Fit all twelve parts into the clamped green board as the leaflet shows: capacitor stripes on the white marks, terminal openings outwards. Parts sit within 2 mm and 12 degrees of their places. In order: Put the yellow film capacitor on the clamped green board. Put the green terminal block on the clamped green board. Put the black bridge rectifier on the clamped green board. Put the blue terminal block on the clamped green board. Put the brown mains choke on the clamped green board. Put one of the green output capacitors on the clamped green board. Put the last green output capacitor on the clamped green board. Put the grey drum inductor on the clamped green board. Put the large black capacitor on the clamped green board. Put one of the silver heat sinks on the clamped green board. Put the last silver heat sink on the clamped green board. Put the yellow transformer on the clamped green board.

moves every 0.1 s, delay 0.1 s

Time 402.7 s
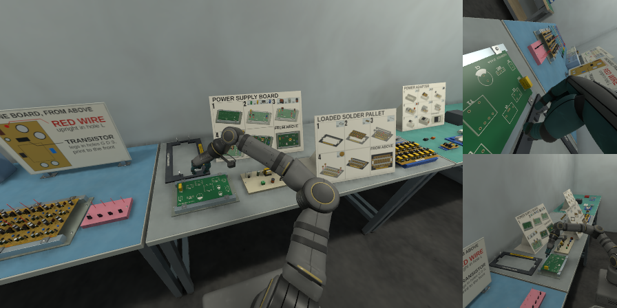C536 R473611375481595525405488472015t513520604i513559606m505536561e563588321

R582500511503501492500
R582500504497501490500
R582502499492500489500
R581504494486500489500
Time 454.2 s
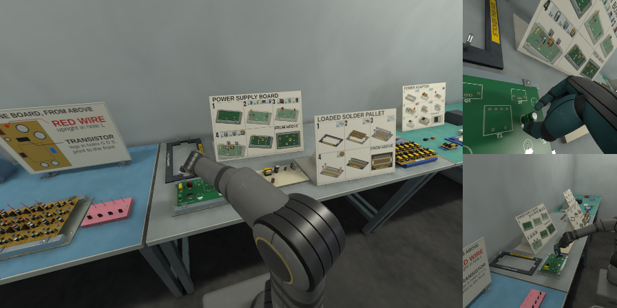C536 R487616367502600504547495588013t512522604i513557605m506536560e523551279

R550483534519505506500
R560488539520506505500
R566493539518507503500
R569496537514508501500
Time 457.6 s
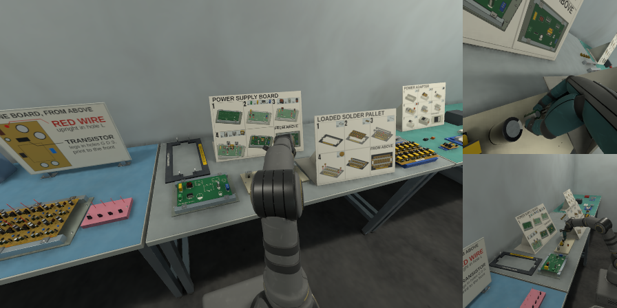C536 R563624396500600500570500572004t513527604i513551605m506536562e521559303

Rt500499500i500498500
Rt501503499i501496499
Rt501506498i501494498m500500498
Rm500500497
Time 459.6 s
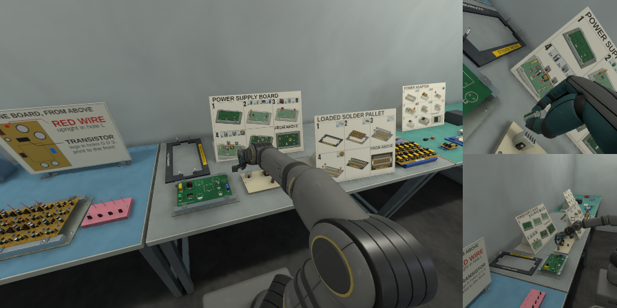C536 R505609377497598517463483591003t512528604i514549605m506537554e540551272

R449509450487465495500
R457513454487470495500t502507498
R468517464489478496500
R481519477492486498500
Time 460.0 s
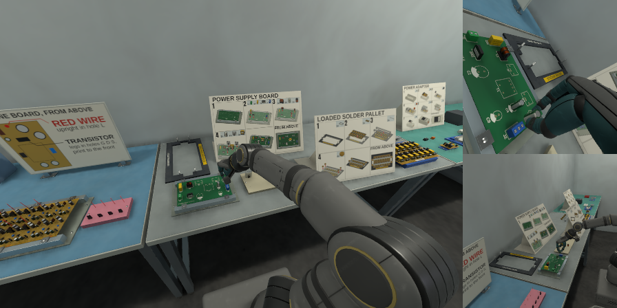C536 R490612361499600504433496574003t513528604i514549605m506537554e544551273

R491517488
R497511495498497500500
R499505499
hold
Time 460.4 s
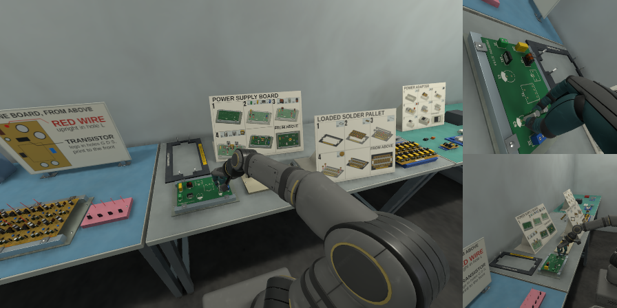C536 R488617358500600501428499570003t513528604i514549605m506537554e543551274

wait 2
R501503500502498501500
R502505500503496503500
R502505500503496503500
R501503501
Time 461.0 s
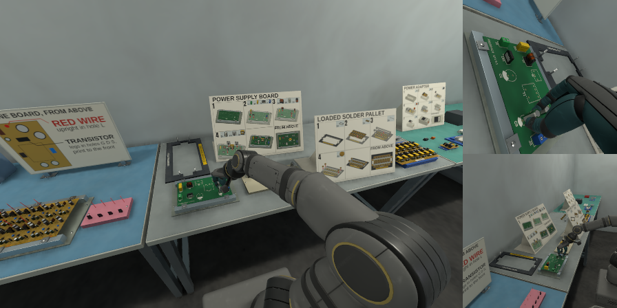C536 R488618358498600503427497568003t513528604i514549605m506537554e545552274

R500501501501499501500
R499500500
R500500499
R501500499
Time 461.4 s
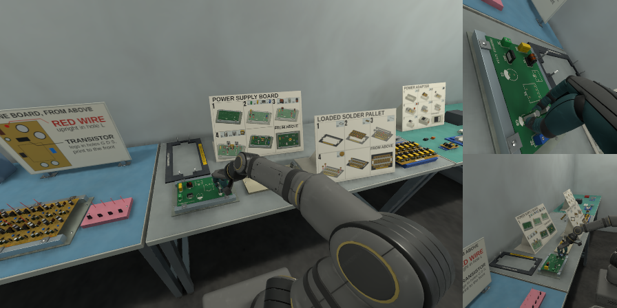C536 R488618358497600504426495567003t513528604i514549605m506537554e545552274

hold
R502500501t500506499
hold
R501500502
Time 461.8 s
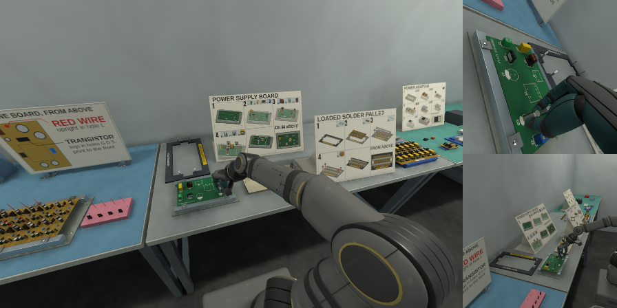C536 R488618358497600504426495567003t513528604i514549605m506537554e546552273

R500501501
R499502501
R500503500
R500503500
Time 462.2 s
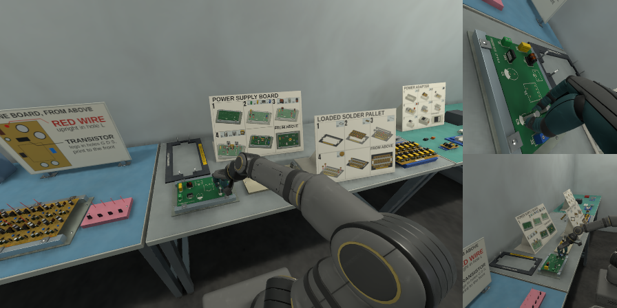C536 R488619358497600504426495567003t513528604i514549605m506537554e545552274

hold
hold
hold
R500501501t500503499i500497499
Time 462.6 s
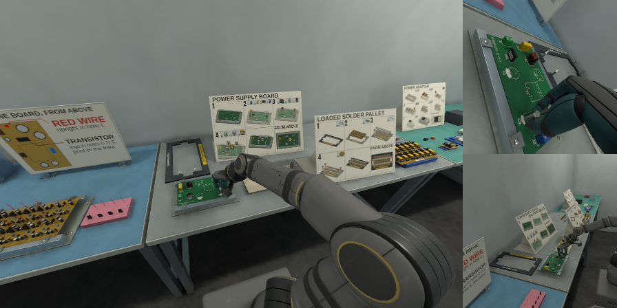C536 R488619358497600504426495567003t513528604i514549605m506537554e545552274

Rt501500500i500499500
Rt500499500i500501500
Rt500498500i500502500
Rt500498500i500502500
Rt500497500i500503500
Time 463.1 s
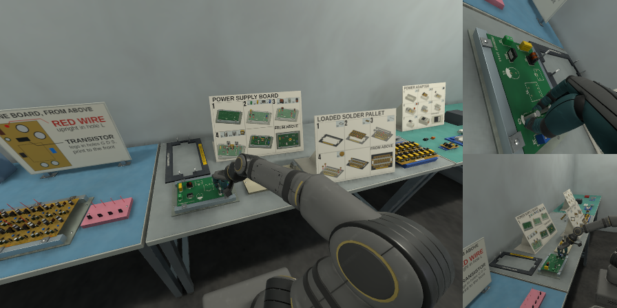C536 R488620358497600504426495567006t513526605i513551605m506537554e545552274

R500498500t500495500i500506500m500499502
R501495501m500498504
R503486503501501500500
R507478507503503501500m499500505
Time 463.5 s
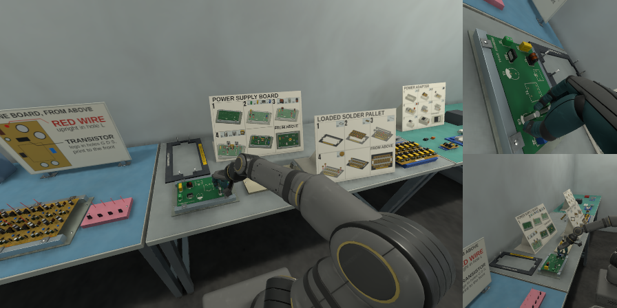C536 R488618358497600504426495567012t513521605i513557605m506536558e546552274

R519475519507509503500m499501504
R533477532511516505500m500501503
R550483541513524506500
R562489543512528505500m500500501
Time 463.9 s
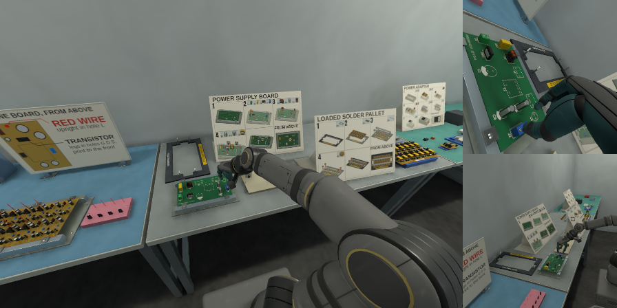C536 R497611366494599514437485576013t513521604i513558605m505536561e547552271

R571494538508531503500
R577498531502533502500
R581502521495534501500
R582506511488533500500
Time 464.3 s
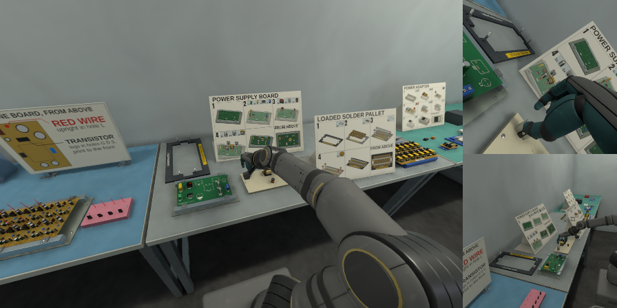C536 R520609378497598521467479592013t513521604i513558605m505536562e544552269

R575513502483529500500
R564520496482524500500
R544525495486516500500
R525525496491509500500
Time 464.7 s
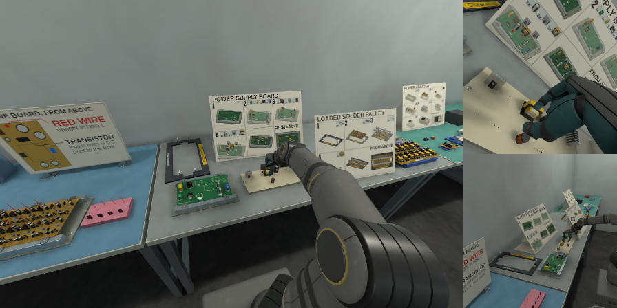C536 R542615377500600503495497600013t513521604i513558605m505536562e538551274

R510518498
hold
hold
hold
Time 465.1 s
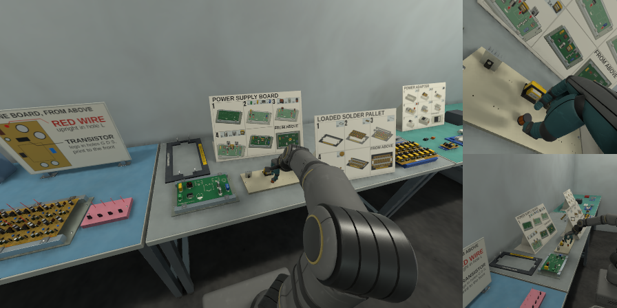C536 R545619376500600500498500600013t513521604i513558605m505536562e536550276

hold
hold
hold
R500500501
R499501501
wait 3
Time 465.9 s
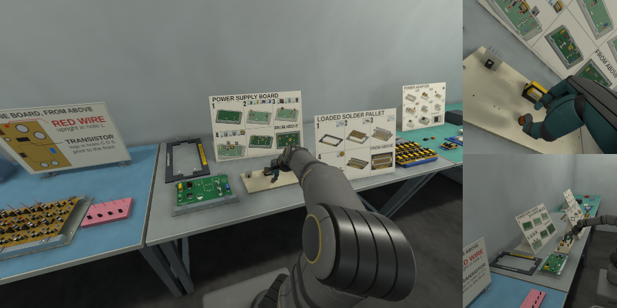C536 R544620376500600500498500600013t513521604i513558605m505536562e536550276

hold
R501504500
R501509500
R501513500
R500514501
R500510501
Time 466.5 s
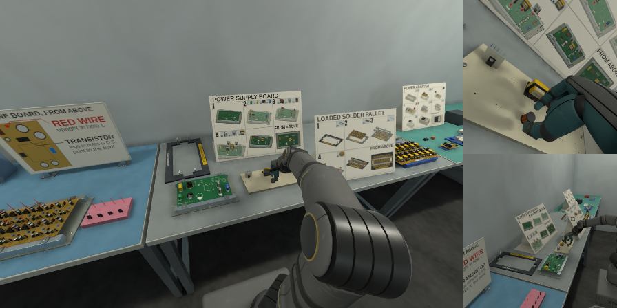C536 R544622376500600500498500600013t513521604i513558605m505536562e535550277

hold
hold
hold
hold
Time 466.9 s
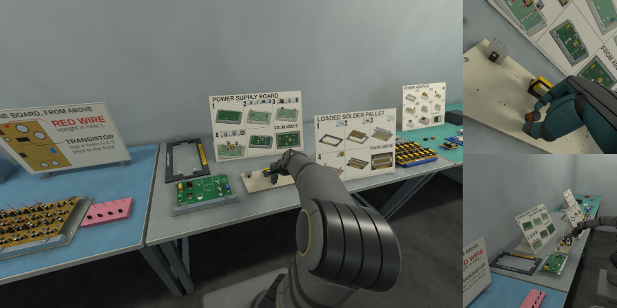C536 R544624376500600500498500600013t513521604i513558605m505536562e534551278

Rt500505500i500495500
hold
Rt500505500i500495500
Rt500504500i500494500
Rt500504500i500494500
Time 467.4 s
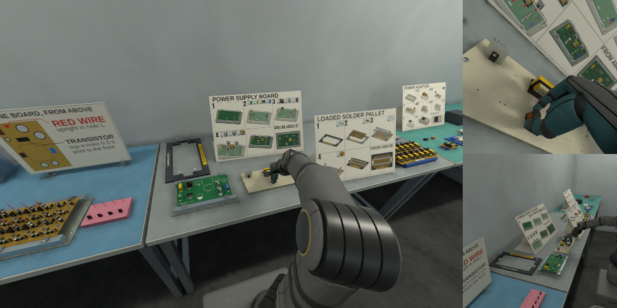C536 R544624376500600500498500600005t513526605i513551606m505536562e534551278

Rt500501500i500498500
Rt500505498i501495498m500500499
Rt500507497i501493497m500500497
R500496500t500507498
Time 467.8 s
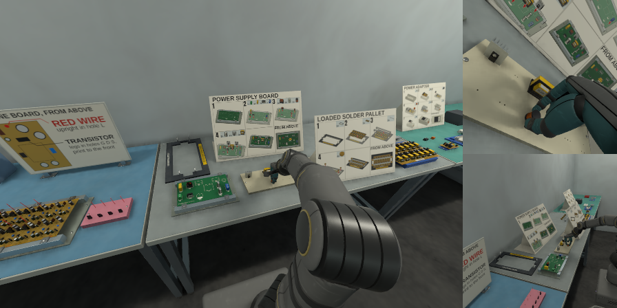C536 R544624376500600500498500600004t513527604i513550605m505536561e534551278

R499488501t501508498i501492498m500500497
R492478504502500500500m500500497
R481470509506500500500
R464469515510500500500
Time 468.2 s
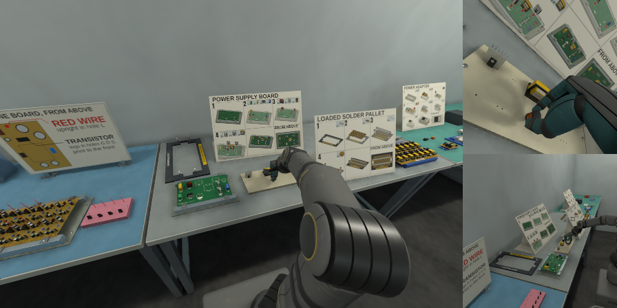C536 R542619377500600502498498600003t513527604i513550606m505537557e536550276

R447475520513500500500t500508498m500500497
R432483520513500501500
R423490515510500503500
R420495506504500503500
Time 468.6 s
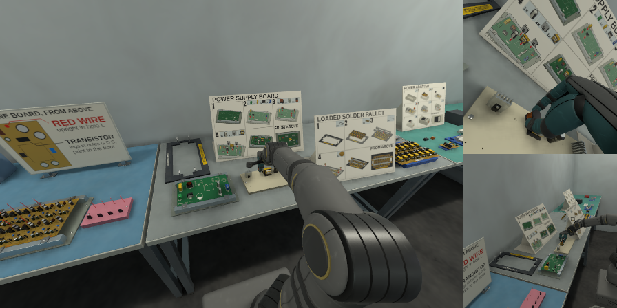C536 R523612383500599515498485599003t513527604i513550606m505537555e534550275

R420499495497500503500
R426503486491500501500
R435509479487500499500
R452513479487500498500
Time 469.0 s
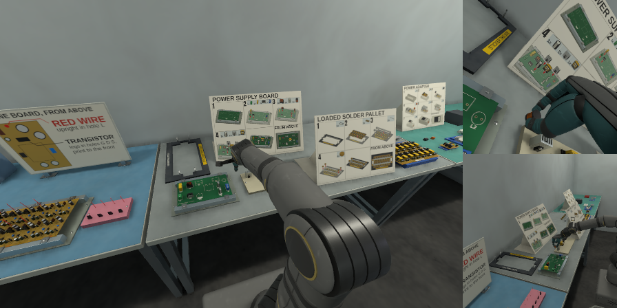C536 R499613380498600509498491600003t513527604i513550606m505537554e529550278

R470517484490500498500
R485516491
R494511496
hold
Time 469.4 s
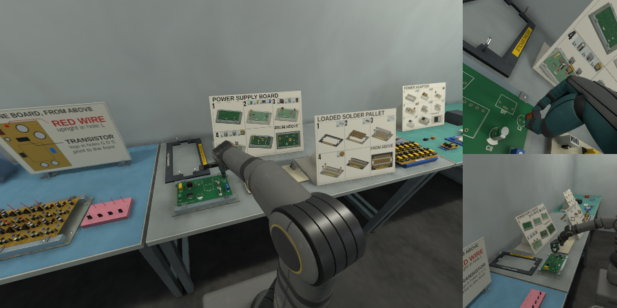C536 R491618375500600500498500600003t513527604i513550606m505537554e526551280

hold
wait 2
R501502500502500500500
R501505500504500501500
hold
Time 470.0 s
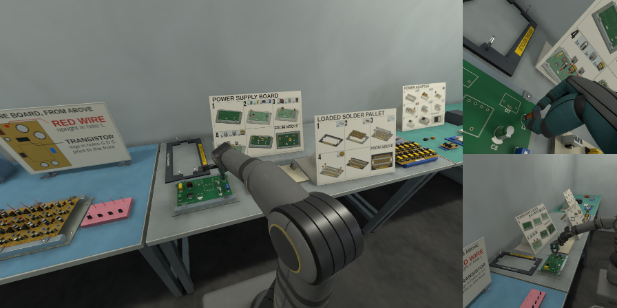C536 R491618375500600501498499600003t513527604i513550606m505537554e526551280

R501503501
R500501501
hold
R499500500
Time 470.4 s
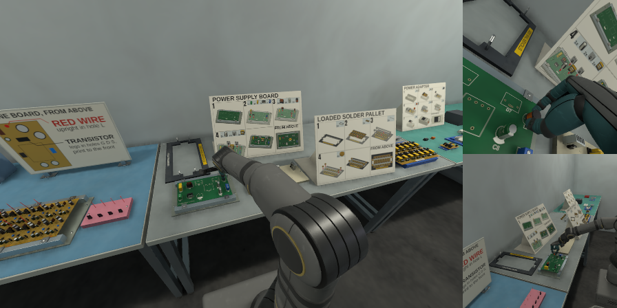C536 R491619375499600504498496600003t513527604i513550606m505537554e527551280

R499500499
R500500499t502508498m500501500
R501500499
R502500500
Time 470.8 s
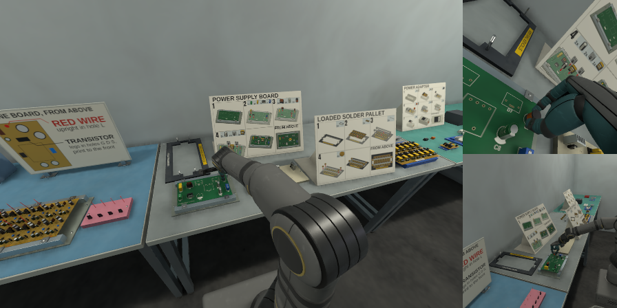C536 R491619375499600504498496600004t513527604i513550606m505537554e527551279

R502500501
R502501502
R500502501
R500503501
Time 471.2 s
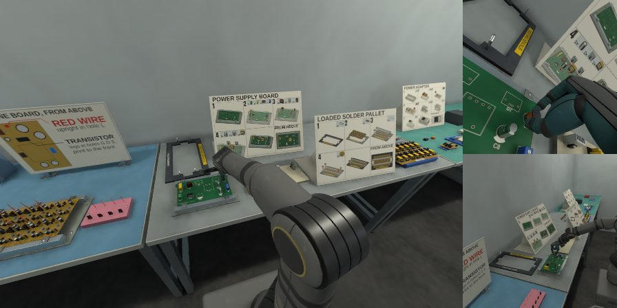C536 R491620375499600504498496600004t513527604i513550606m505537554e527551280

hold
R500502501
hold
hold
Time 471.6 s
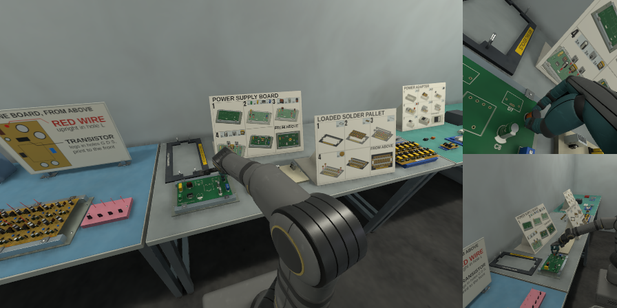C536 R491620375499600504498496600004t513527604i513550606m505537554e526551280

hold
R500501500t500504499i500496499
Rt500501500i500500501
Rt500499500i500501500
Rt500498500i500501499
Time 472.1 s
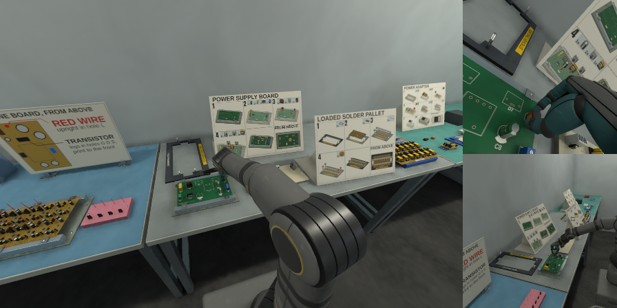C536 R491621375499600504498496600005t513526605i513551607m505537554e526551280

R501501501t500497500i500502499
Ri500503500
R501499501t500492500i500509500m500499502
R501495501t500493500i500509500m500499504
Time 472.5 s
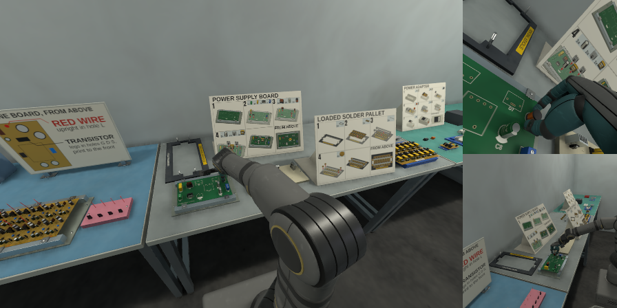C536 R491621375499600504498496600009t513523605i513554606m505537555e526551280

R503487502501499500500t500495500m500500504
R508479504504496501500i500502500m500500505
R523476512509488501500m500500504
R539478519514479501500
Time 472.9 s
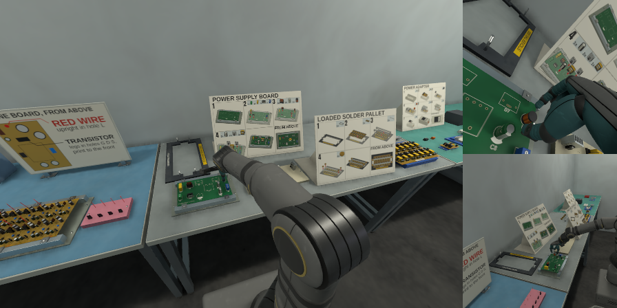C536 R492617376499600506496494600019t513518605i513561606m505537560e529550278

R551484522515475499500e522499492
R553490522513475497500m500500501e519500498
R552495520511476495500
R553499519507475493500
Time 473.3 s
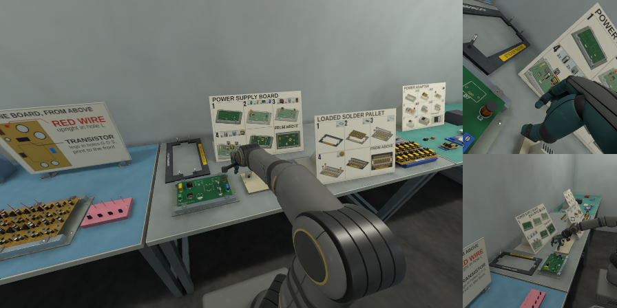C536 R507612383496598519470480593019t513517605i513561606m505536562e535550277

R557498519505474491500e466504526
R559495519503471490500e449510544
R565493520498468490500
R569498518492466491500
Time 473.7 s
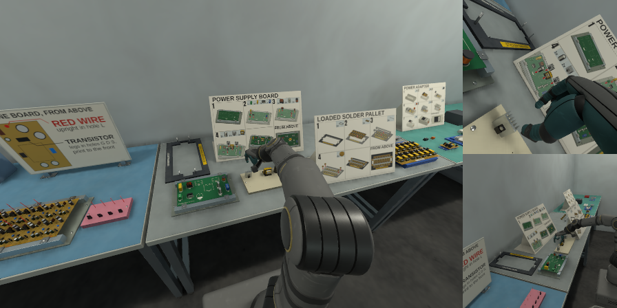C536 R525611389500597523443481580019t513517605i513561606m505536562e522553288

R568505514485467494500
R563510509481470497500
R548514504483478500500
R532516501487486501500
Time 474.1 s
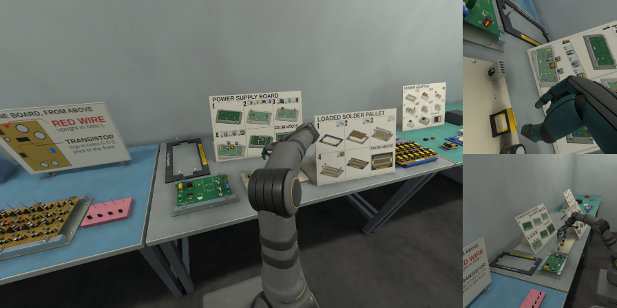C536 R546612393502600508417497556019t513517605i513561606m505536562e526567315

R516512499493493501500
hold
hold
hold
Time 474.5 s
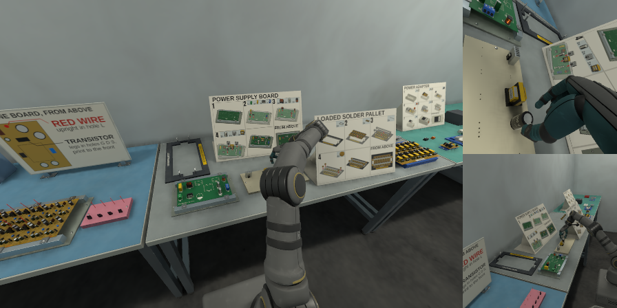C536 R552615393500600500413500549019t513517605i513561606m505536562e531571319

hold
R500503500
R500507500
R500512500
R500515500
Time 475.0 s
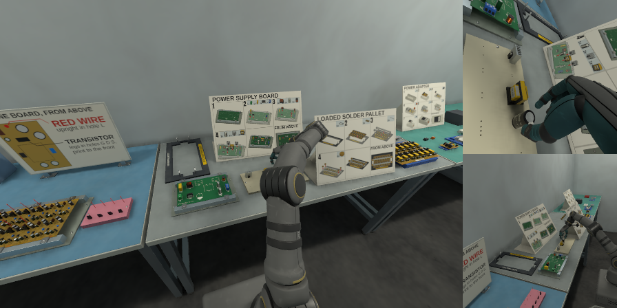C536 R552617393500600500413500549019t513517605i513561606m505536562e530571320

R500514500
R500512500
hold
R500504500
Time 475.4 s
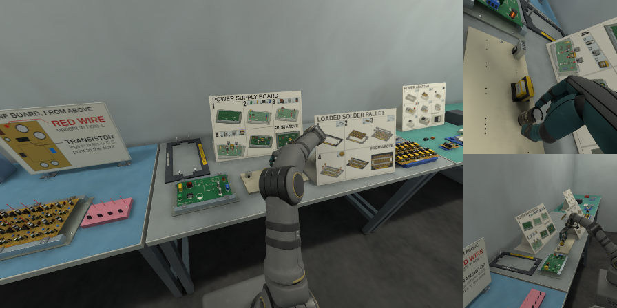C536 R552621393500600500413500549019t513517605i513561606m505536562e530572320

hold
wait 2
Rt500503500i500496500
Rt500506500i500494500
Ri500493500
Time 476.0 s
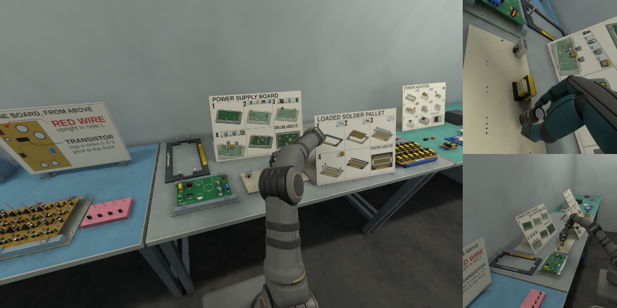C536 R552622393500600500413500549016t513519605i513559606m505536562e530572320

Rt500505500i500493500
Rt500504500i500493500
Rt500502499i500496498
Rt500506498i501492497m500500498
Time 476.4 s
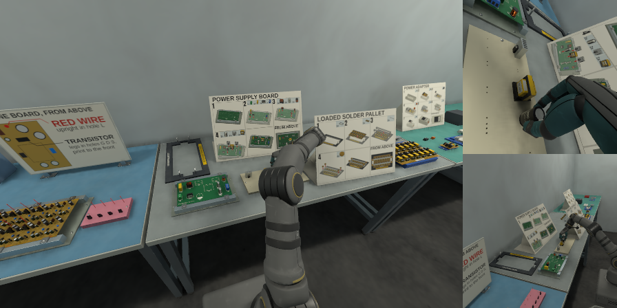C536 R552622393500600500413500549010t513522605i513554607m505536562e530572320

Rt500507498m500500497
R500498501t500509498
R500491500m500500497
R498482500501501500500t501508498
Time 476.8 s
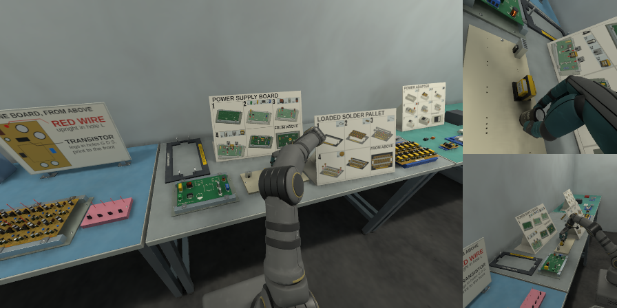C536 R552622393500600500413500549009t513523604i513553605m505537560e530572320

R488470500504506500500m500500497
R474462500507512500500
R453463499512522501500
R437469495514530502500m500500498e465455426
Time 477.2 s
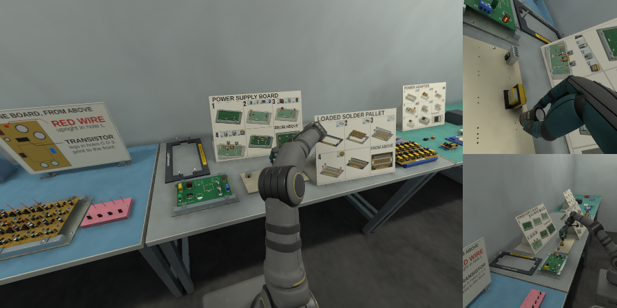C536 R547612393501600504417498555009t513523604i513553605m505537557e525565312

R427480489514536505500e485455409
R426490484510538508500e521462407
R432497481507535510500
R438498482505531510500
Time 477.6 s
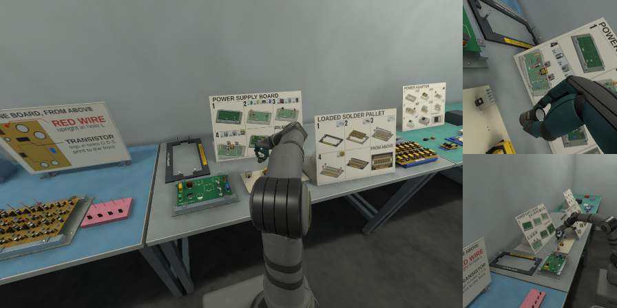C536 R525606390500599517445486582009t513523604i513553605m506537555e527551284

R442495483504527510500
R444494481502526510500
R445495477499527510500
R445498472496529509500
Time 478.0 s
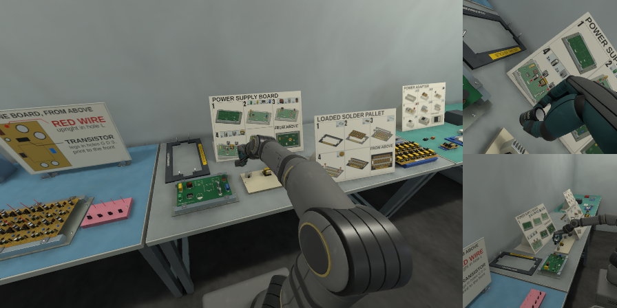C536 R506606383496598521474479594009t513523604i513553605m506537555e535550274

R442500466493533508500
R439502460490536506500
R438504454488538504500
R441508452487537501500
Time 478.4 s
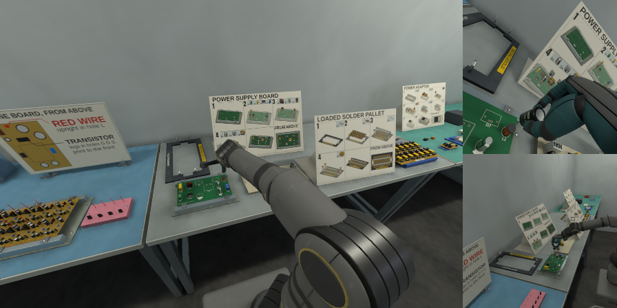C536 R487606372494599514511487599009t513523604i513553605m506537555e530550274

R448515453487532498500
R458520460488526496500
R473524473492517497500
R485523485495509498500
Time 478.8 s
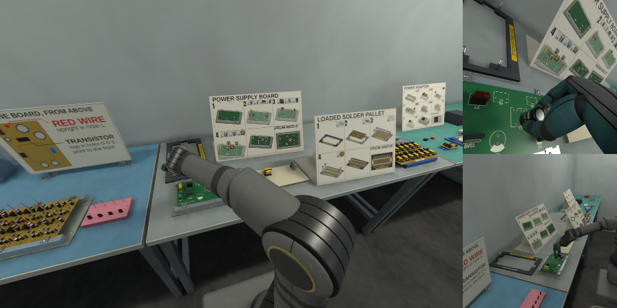C536 R471610357499600503544498590009t513523604i513553605m506537555e520552280

R495516494
hold
hold
hold
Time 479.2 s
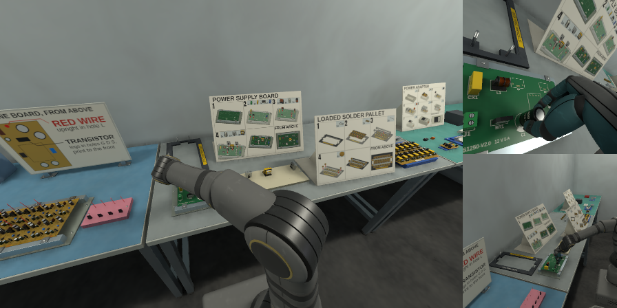C536 R469616354500600500548500588009t513523604i513553605m506537555e518552281

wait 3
R501499501
hold
hold
R501502501499501499500
R501504502498501499500
R501505502
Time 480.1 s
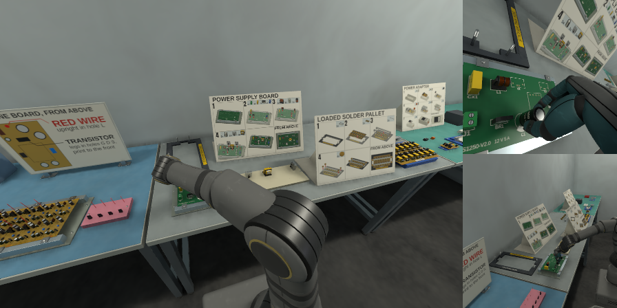C536 R469616354500600499549501587009t513523604i513553605m506537555e518552282

hold
R501501501
R500500501
R499500500
hold
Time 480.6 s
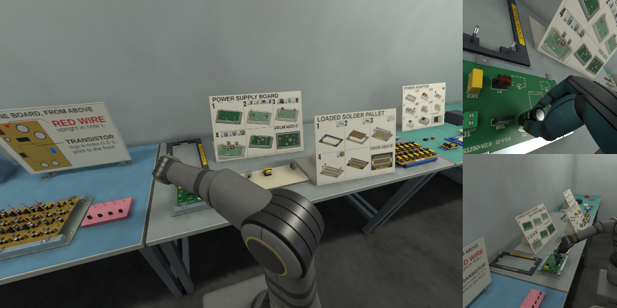C536 R469617354501600498549501587009t513523604i513553605m506537555e517552282

R500500499
R501500499
R502500500
hold
